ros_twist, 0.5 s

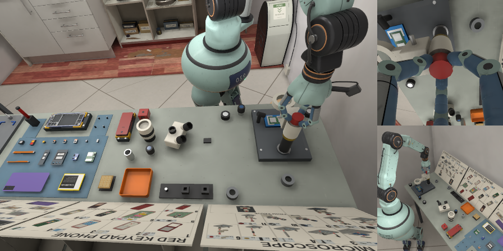R 433 -197 1020, 0 0 -100, 3 -100 0, 24, tips 0 -19 146, 20 8 146, -15 12 146. Base. Camera 549 -637 1514, -52 34 -79, 67 73 -13

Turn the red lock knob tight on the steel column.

twist: {linear: {x: 0.000, y: 0.001, z: 0.000}, angular: {x: 0.00, y: 0.00, z: -0.67}}
gripper: {position: 0.027}
thumb: {thumb_x: 0.000, thumb_y: 0.000, thumb_z: 0.000}
index: {index_x: -0.002, index_y: 0.002, index_z: 0.000}
middle: {middle_x: -0.002, middle_y: -0.002, middle_z: 0.000}
cmd_vel: {linear: {x: 0.000, y: 0.000}, angular: {z: 0.000}}
